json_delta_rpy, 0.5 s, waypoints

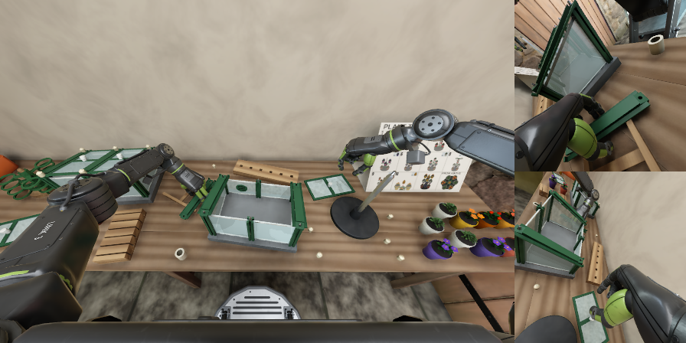R 471 -297 234, 0 1 -100, 53 85 1, 15, tips 15 25 124, 15 67 126, 6 44 74, -10 40 66, -21 39 59. L 507 258 20, 0 -2 -100, 44 90 -2, 51, tips 15 -14 124, 24 -80 125, 6 -80 125, -10 -40 66, -21 -40 59. Base. Head 0 49. Camera 102 -1 649, 66 0 -75, 0 -100 0

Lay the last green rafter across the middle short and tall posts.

{"right": {"position": {"x": 0.1, "y": -0.1, "z": 0.0}, "grip": 0.15, "thumb": {"thumb_x": -0.1, "thumb_y": 0.7, "thumb_z": 0.7}, "index": {"index_x": -0.2, "index_y": 0.4, "index_z": 0.0}, "middle": {"middle_x": -0.1, "middle_y": -0.4, "middle_z": -0.2}, "little": {"little_x": 0.3, "little_y": 0.0, "little_z": 0.1}}, "left": {"position": {"x": -2.8, "y": -3.1, "z": -0.2}, "rotation": {"roll": 0.1, "pitch": 0.5, "yaw": 1.6}, "grip": 0.53, "thumb": {"thumb_x": 0.5, "thumb_y": 0.6, "thumb_z": -0.1}, "index": {"index_x": 0.0, "index_y": 0.2, "index_z": 0.0}, "middle": {"middle_x": -0.1, "middle_y": 0.5, "middle_z": -0.1}, "ring": {"ring_x": -0.1, "ring_y": 0.3, "ring_z": -0.5}, "little": {"little_x": -0.4, "little_y": 0.0, "little_z": -0.7}}, "base": {"forward": 0.1, "left": 0.0, "turn_left": 0.0}}
